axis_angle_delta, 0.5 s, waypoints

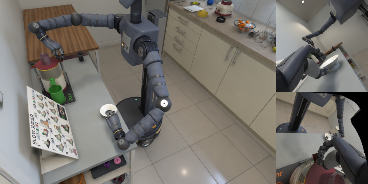R 561 -144 1018, -1 5 -100, -72 70 4, 18, tips 16 29 124, 25 61 126, 7 63 125, -10 43 55, -22 42 51. L 363 340 803, 0 -81 -59, 0 59 -81, 30, tips 15 -24 124, 23 -69 126, 6 -69 125, -10 -40 66, -21 -39 60. Base. Camera 560 1033 1718, -34 -63 -69, -90 44 4

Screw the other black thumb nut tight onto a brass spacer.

right position: -1.2 0.3 -0.1; rotation: -0.98 -0.21 -0.07 3.2; gripper: 2.8; thumb: 0.0 -0.5 0.0; index: 0.0 0.6 0.0; middle: 0.0 0.5 0.0; ring: 0.0 0.0 0.1; little: 0.0 0.0 0.0
left position: 0.0 0.0 0.0; gripper: 3.0; thumb: 0.0 0.0 -0.1; middle: 0.0 0.0 0.0; ring: 0.0 0.0 0.0; little: 0.0 0.0 0.1
base: 0.0 0.0 0.0
